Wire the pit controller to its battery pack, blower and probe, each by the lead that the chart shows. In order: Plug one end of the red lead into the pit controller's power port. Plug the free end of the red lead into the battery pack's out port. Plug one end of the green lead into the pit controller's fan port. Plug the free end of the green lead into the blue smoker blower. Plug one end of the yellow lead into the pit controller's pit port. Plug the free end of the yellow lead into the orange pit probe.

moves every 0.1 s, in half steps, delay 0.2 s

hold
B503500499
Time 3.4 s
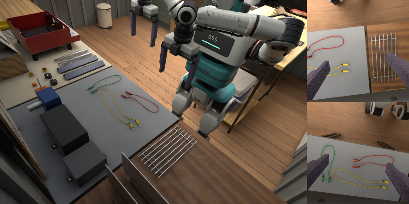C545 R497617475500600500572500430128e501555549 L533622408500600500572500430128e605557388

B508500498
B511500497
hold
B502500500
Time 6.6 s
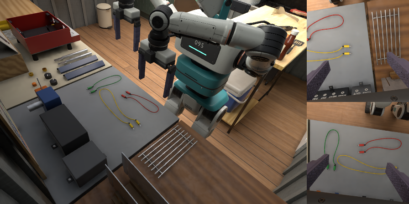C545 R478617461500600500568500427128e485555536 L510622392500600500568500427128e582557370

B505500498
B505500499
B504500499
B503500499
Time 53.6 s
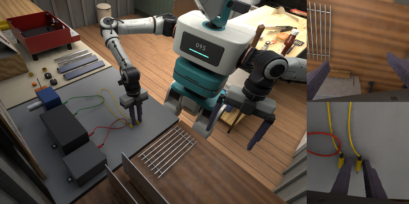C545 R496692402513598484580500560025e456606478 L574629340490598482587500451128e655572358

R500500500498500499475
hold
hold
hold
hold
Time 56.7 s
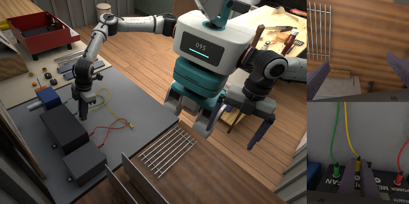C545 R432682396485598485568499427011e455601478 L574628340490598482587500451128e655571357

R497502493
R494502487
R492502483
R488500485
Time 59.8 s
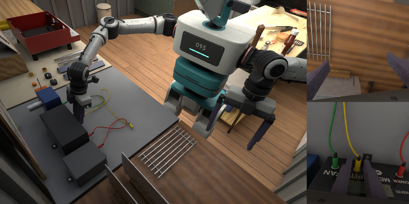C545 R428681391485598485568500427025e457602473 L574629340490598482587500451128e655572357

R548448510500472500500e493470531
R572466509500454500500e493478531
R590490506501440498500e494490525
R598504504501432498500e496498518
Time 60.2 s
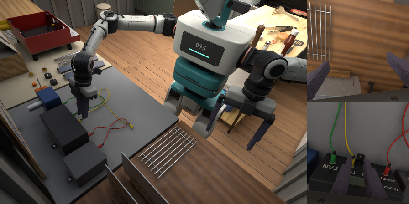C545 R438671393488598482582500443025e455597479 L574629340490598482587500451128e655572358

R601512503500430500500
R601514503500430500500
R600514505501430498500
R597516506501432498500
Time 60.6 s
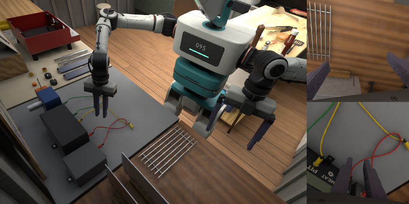C545 R460673394498598479600501492025e455598483 L574628340490598482587500451128e655572358

R591518504500436500500e503506483
R581524505500444500500e503508483
R570528505501452498500e503512483
R552526504501464498500
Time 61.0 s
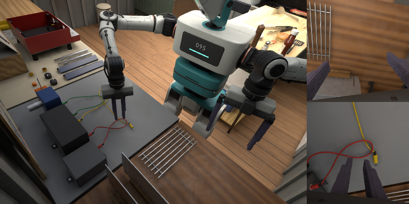C545 R480677395508598480592501540025e455600480 L574629340490598482587500451128e655572358

R534518502500476500500
R518510502500488500500
hold
hold
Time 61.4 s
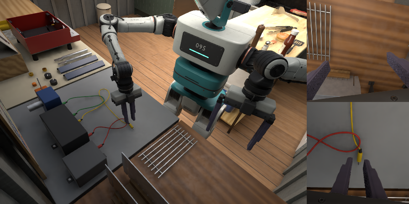C545 R489682396512598483582500558025e456602477 L574628340490598482587500451128e655572358

hold
hold
R500514500500500500495
R500530500
R502536501
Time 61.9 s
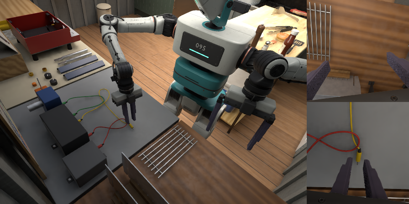C545 R489683396512598483582500557025e456603477 L574628340490598482587500451128e655572358

R502534501
R500528500
R500522500
R500512500
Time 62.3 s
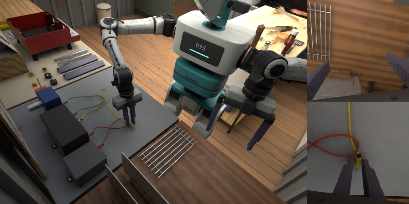C545 R489689396512598483582500558020e456605476 L574628340490598482587500451128e655572358

hold
hold
R498500499500500500480
hold
R498500499
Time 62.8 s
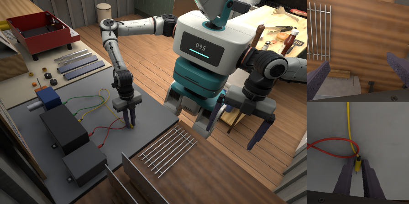C545 R489692396512598483582500558020e456607476 L574629340490598482587500451128e655572358

hold
hold
hold
hold
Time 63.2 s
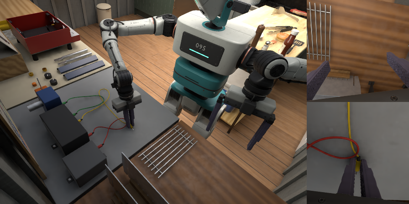C545 R488692396512598483582500558011e456607476 L574629340490598482587500451128e655572358

hold
R497482501
R493462503500502500500e495478511
R485442509500506500500e495468520
R473432517501512498500e493466531
R451442526501520498500e491476546
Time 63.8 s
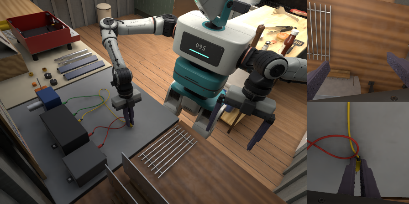C545 R487686396511598482583500556011e455603478 L574628340490598482587500451128e655572358

R432460538500530500500e490482562
R418482546500536500500e491494567
R410496551500538500500e495498565
R408500551500538500500
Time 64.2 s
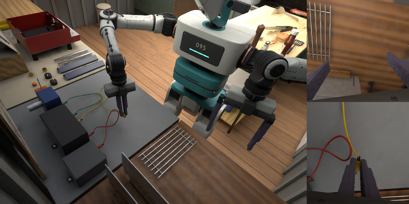C545 R475675403508598480591500540011e453599491 L574629340490598482587500451128e655572358

R409500552500540500500
R409502552502540501500
R409502552502538501500
R409502552502538501500
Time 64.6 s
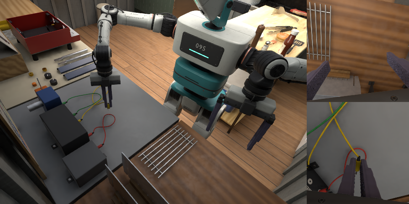C545 R455675415503598478599500511011e454600505 L574628340490598482587500451128e655572358

R409502552500540500500e506498536
R409500552500540500500
R409500552502540501500
R409502552502540501500
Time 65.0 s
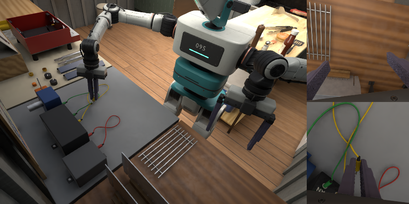C545 R435675426497598479598499481011e455600514 L574628340490598482587500451128e655572358

R409502552500538500500
R409500552499538502500
R408500551501538503500
R411504546502538501500e499498490
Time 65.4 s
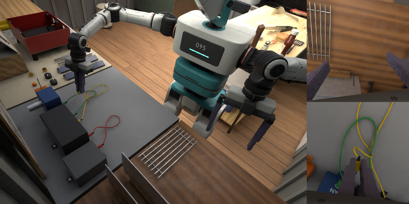C545 R415675438492598481588499453011e456602517 L574629340490598482587500451128e655572357

R414510537502534501500e496496476
R421518515501526503500
R434526497501516503500
R453526485501508503500
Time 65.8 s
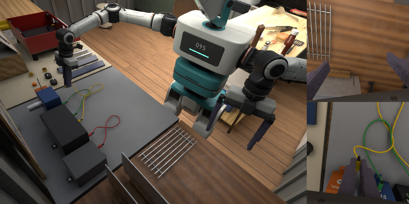C545 R396677447487598484573499431011e454602512 L574629340490598482587500451128e655572358

R469520481499504502500
R487510487
hold
hold
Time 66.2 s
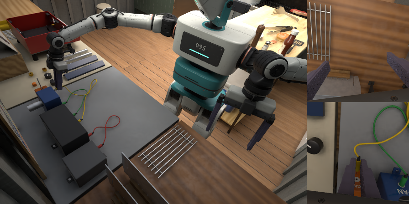C545 R387682445485598485568499427011e453604503 L574628340490598482587500451128e655572358

hold
hold
hold
hold
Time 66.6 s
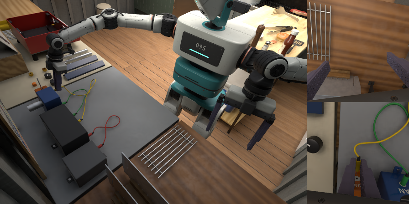C545 R386682445485598485568499427011e453605503 L574629340490598482587500451128e655572358

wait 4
R496500491
R492500483
R489500484
R486500484
R485500486
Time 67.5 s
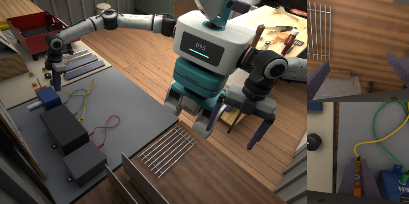C545 R385682442485598485568499427011e453605499 L574629340490598482587500451128e655572358

R485500486
R482500484501500503500
R482500484
R483500485
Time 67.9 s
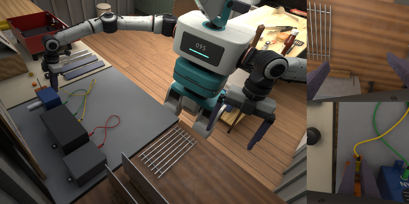C545 R383682440486598486568499427011e453606491 L574628340490598481587500451128e655572358

hold
hold
hold
R495500497
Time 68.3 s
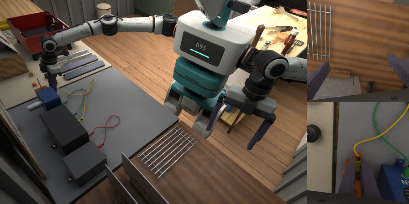C545 R382682439486598487569500427011e454607489 L574628340490598481587500451128e655572358

R502500504
R505500503
hold
hold
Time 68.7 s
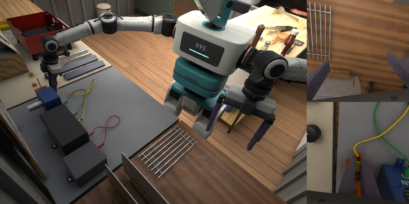C545 R382682439484598485568500427011e453606494 L574629340490598482587500451128e655572358

R502498501501500498514
hold
hold
hold
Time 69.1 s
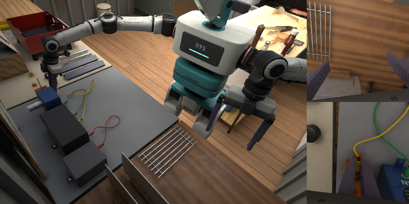C545 R382682439485598486568500427012e453606493 L574629340490598482587500451128e655572358

R500500500
hold
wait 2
R502482504
R507462507
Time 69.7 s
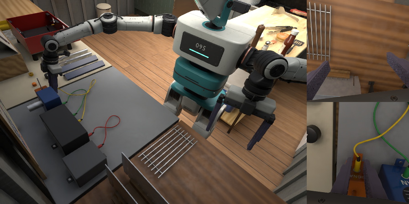C545 R382682440485598486568500427025e453606493 L574629340490598482587500451128e655572358

R516440517e499464539
R525426525
R536422536
R549426546
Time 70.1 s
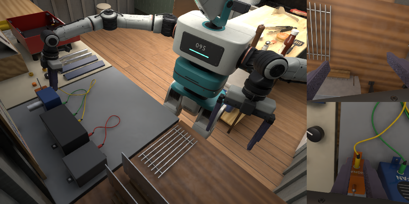C545 R384674441485598486568500427025e453602498 L574628340490598482587500451128e655572358

R555430552
R556436553
R555440552
R549446546
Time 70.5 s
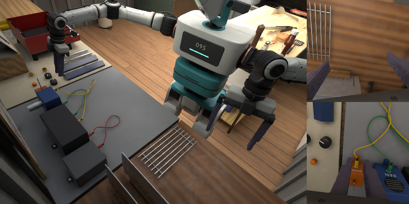C545 R396656452484598486568501427025e457596520 L574629340490598482587500451128e655572357

R537460535
R526476523
R512488512
hold
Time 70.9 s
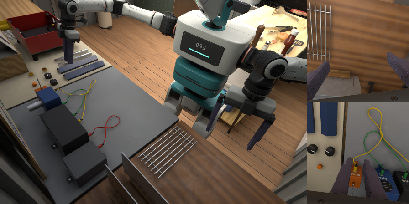C545 R405646461484598485568500427025e460597529 L574628340490598482587500451128e655572357

hold
hold
hold
hold
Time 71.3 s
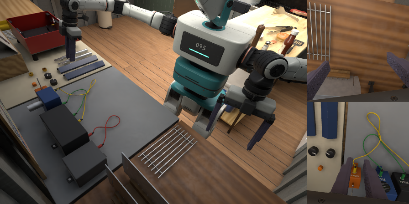C545 R406644462484598486568500427025e460597530 L574629340490598482587500451128e655572357

hold
hold
hold
hold
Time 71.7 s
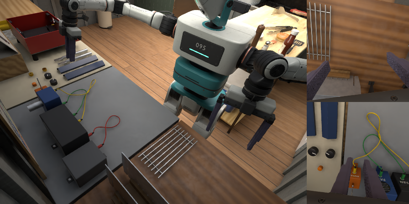C545 R406644462485598486568500427025e460597530 L574629340490598482587500451128e655572357

hold
hold
hold
hold
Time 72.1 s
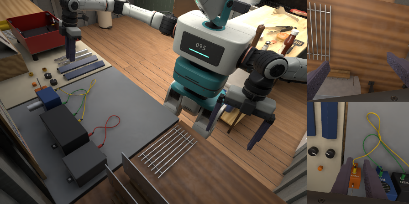C545 R406644462485598486568500427025e460597530 L574629340490598482587500451128e655572357

done
